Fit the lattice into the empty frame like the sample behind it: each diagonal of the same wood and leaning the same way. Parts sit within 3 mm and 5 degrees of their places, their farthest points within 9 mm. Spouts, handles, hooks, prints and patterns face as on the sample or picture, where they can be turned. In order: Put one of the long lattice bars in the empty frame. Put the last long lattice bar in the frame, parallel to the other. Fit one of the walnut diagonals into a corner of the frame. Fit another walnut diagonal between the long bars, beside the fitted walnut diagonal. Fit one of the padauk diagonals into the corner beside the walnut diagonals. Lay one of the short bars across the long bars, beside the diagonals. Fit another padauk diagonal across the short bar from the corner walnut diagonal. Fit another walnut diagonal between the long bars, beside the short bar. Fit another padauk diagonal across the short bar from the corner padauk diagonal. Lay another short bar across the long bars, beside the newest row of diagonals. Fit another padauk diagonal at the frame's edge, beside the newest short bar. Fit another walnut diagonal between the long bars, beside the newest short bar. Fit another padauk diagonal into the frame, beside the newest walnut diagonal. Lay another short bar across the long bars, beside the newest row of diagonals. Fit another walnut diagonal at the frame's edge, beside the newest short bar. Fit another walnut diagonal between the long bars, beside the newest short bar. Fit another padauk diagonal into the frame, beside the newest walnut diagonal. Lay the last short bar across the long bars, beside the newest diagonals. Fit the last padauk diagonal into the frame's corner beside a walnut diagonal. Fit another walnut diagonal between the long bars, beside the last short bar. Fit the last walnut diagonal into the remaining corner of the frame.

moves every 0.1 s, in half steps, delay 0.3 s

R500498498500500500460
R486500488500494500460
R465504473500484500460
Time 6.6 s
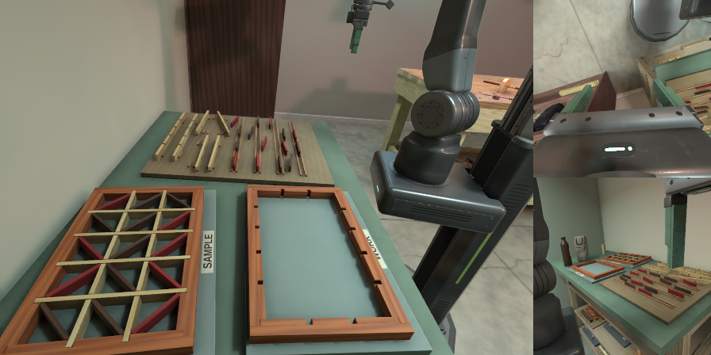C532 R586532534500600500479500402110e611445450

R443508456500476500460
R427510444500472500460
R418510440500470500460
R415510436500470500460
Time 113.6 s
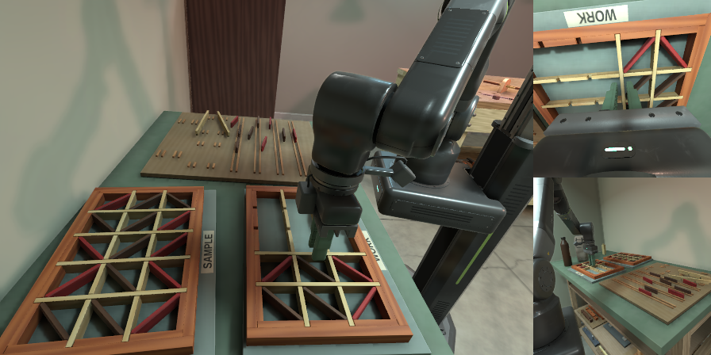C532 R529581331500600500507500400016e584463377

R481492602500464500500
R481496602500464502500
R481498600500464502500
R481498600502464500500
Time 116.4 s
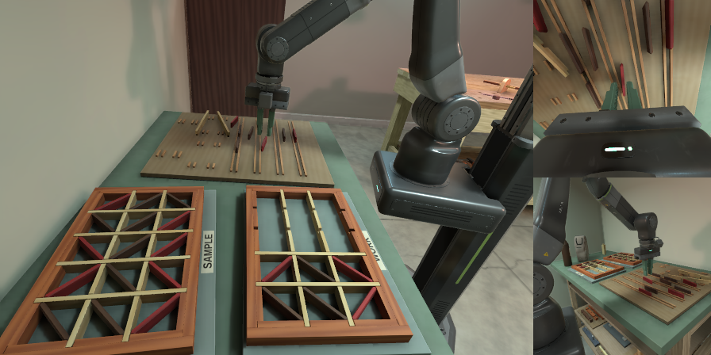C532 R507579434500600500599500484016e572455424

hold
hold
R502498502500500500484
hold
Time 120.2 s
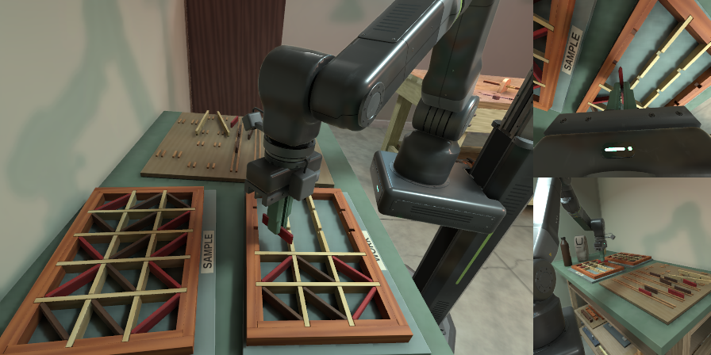C532 R513577338500600500574500567005e576466380

R500516502
R498534502
R500538500
R504528497
R503514495500496500500
R501504496500492500500
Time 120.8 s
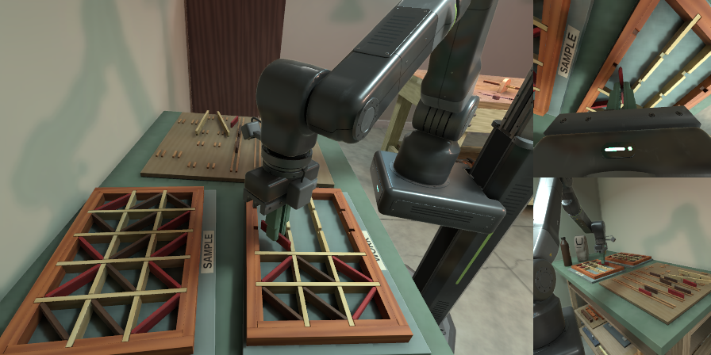C532 R512582338500600500574500567005e575467379

R499500496500486500500
R499502496500482500500
hold
R500504500
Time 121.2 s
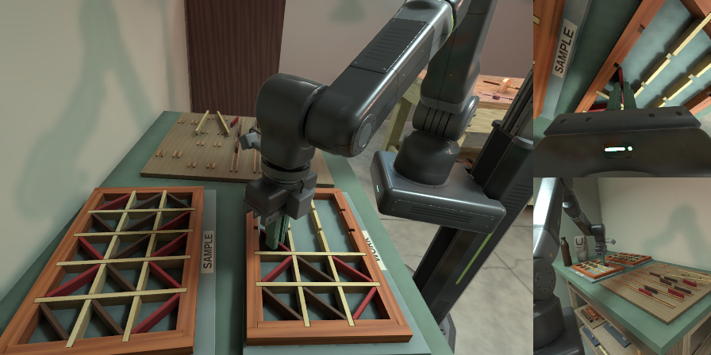C532 R513585337500600500571500571005e574469377

hold
hold
R502502502
R500500502500500500511
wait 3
R502494502
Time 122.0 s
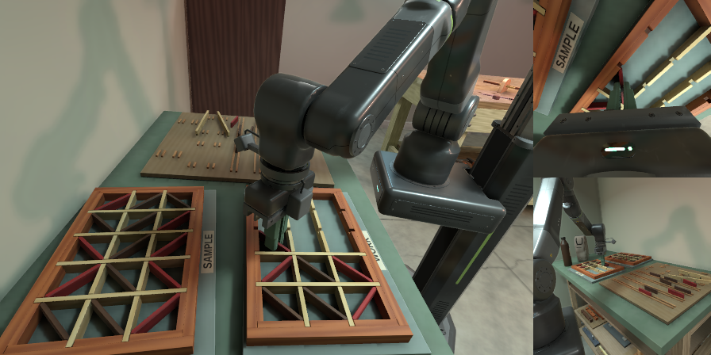C532 R512585336500600500566500575005e573469377

R502474502
R501458506498502500500
R496458529498508500500
R488466554500516500500
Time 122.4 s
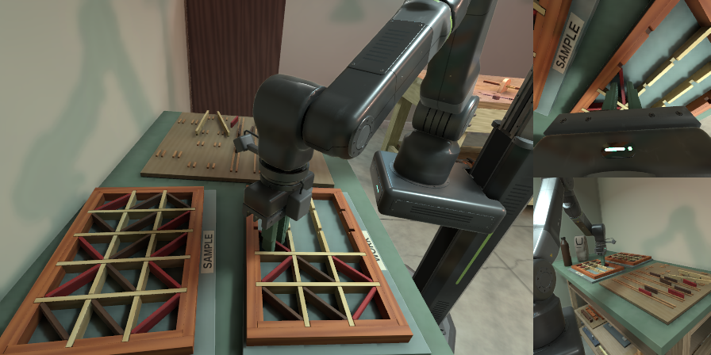C532 R512585336500600501566499575016e573469377

R482476578500522500500
R478486592500524500500
R477492601500524500500
R477496603502524500500
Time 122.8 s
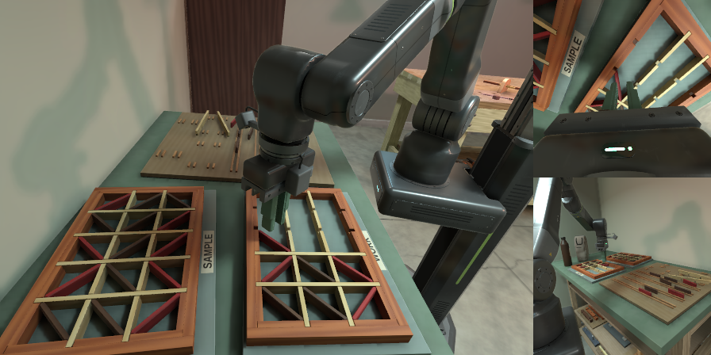C532 R511577342500600500571500571016e575465382

R477498601502526500500
R477498601500526500500
R477498601500524502500
R477498601500524502500
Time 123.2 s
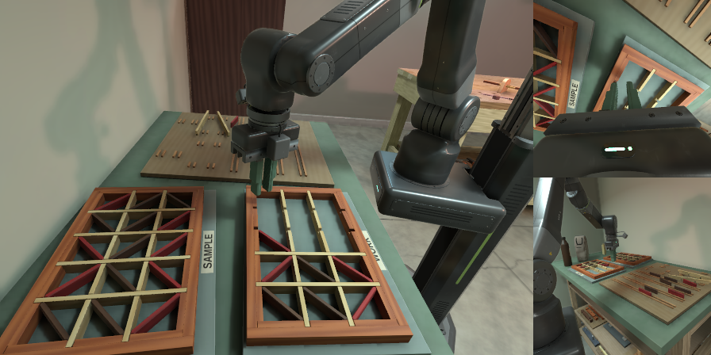C532 R505575364500600500583500556016e574461393

R479500600502526500500
R477500601502526500500
R477498601500524500500
R479498600500524500500
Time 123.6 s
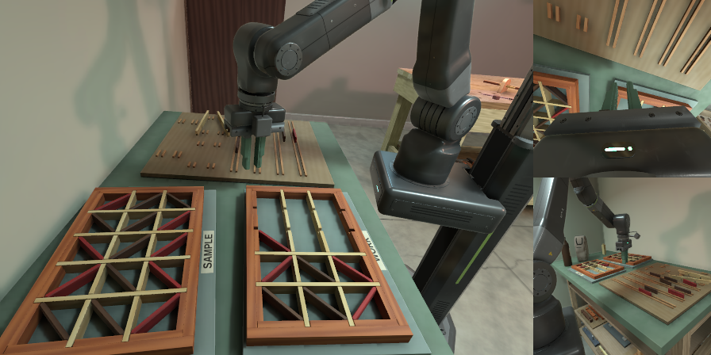C532 R500575386500600499592500539016e571459403

R479500600500524500500
R479502598502524502500
R481506584502524502500
R486508565500520500500
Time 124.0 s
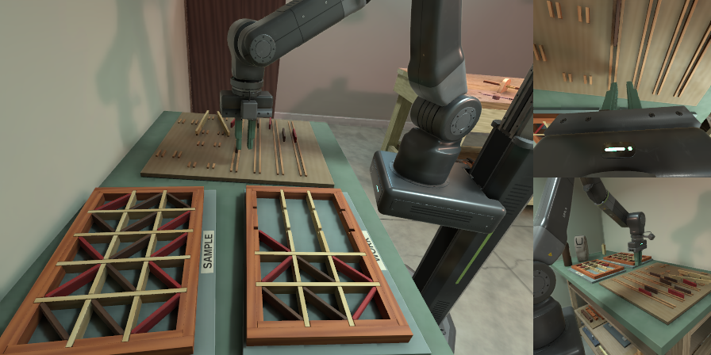C532 R494575408500600499598500521016e567459412

R492508542500514500500
R496506525
R500502512
hold
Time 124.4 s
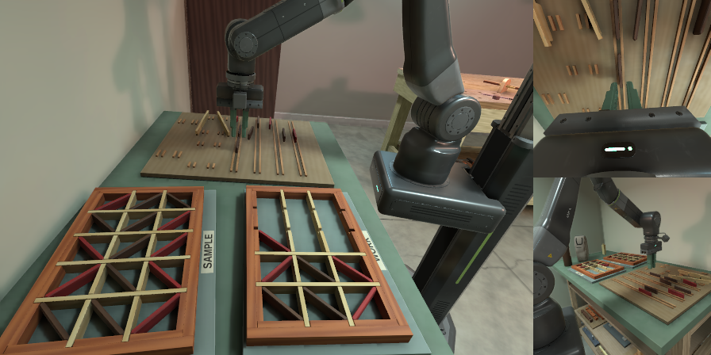C532 R490577426500600500600500503016e563461420

hold
hold
R502498500500502500500
R502500500
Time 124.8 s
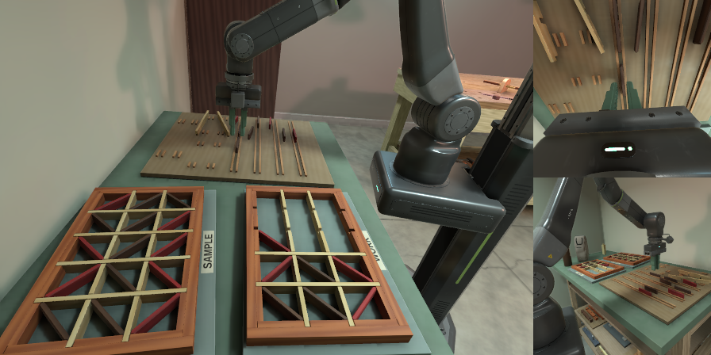C532 R489578430500600500600500501016e562462421

R502514500500498500500
R502528500
R502532500
R502530500
R502516500
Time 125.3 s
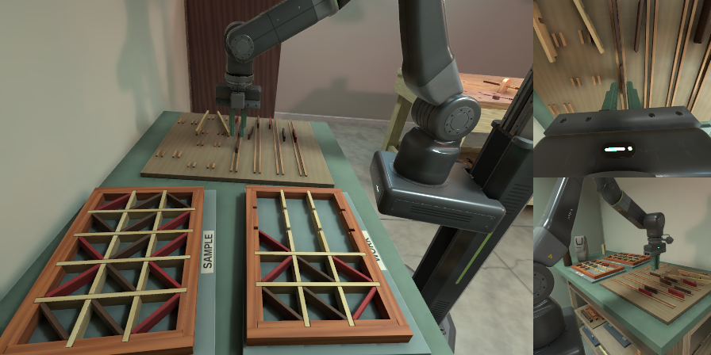C532 R489579429500600500600500501016e561462421

hold
hold
R502500502500500500484
hold
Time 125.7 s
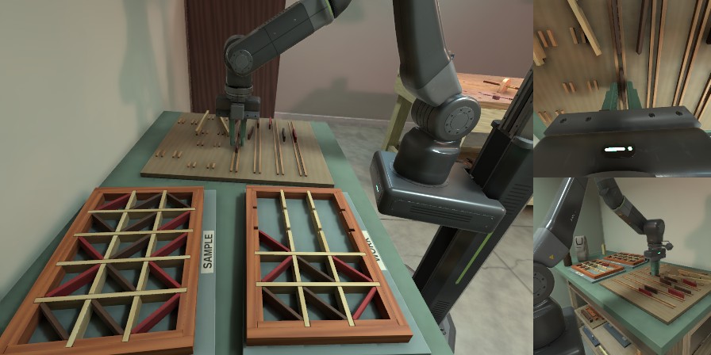C532 R489585429500600500600500501016e558464421

hold
R502498500
hold
hold
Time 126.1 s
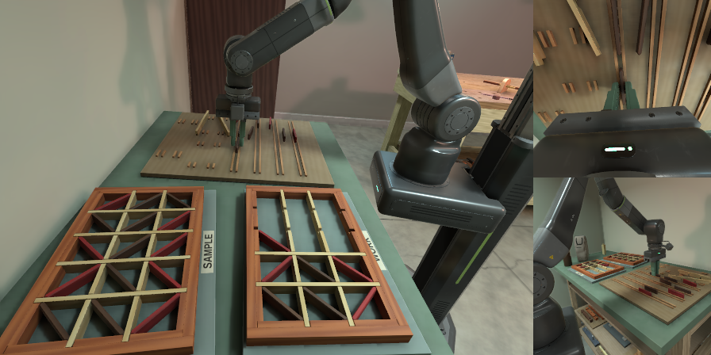C532 R489585429500600500600500501005e558464421

R502486502
R502464502
R508454487500502500500
R517458463500508500500
R527468437500516500500
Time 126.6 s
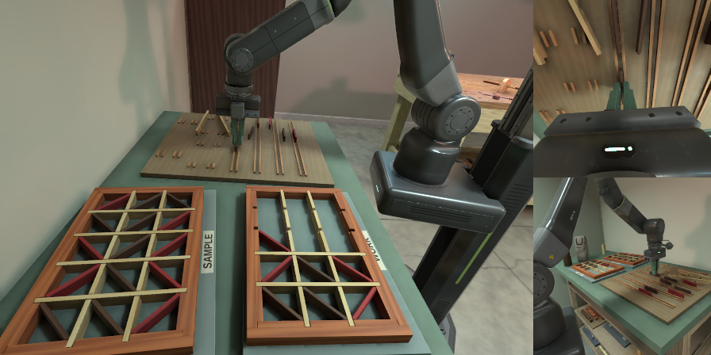C532 R489583429500600500600500501005e558464421

R536478416500518500500
R542488405500518500500
R542496403500518500500
R540498405498518500500
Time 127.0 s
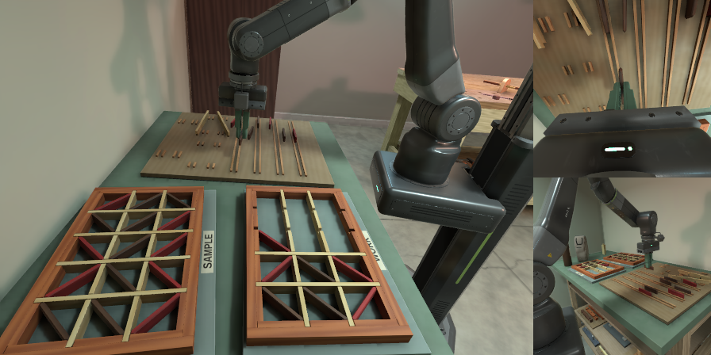C532 R493575419500600500600500493005e565460418

R540498405498520500500
R542498405498520500500
R542498403500518500500
R542498405500518500500
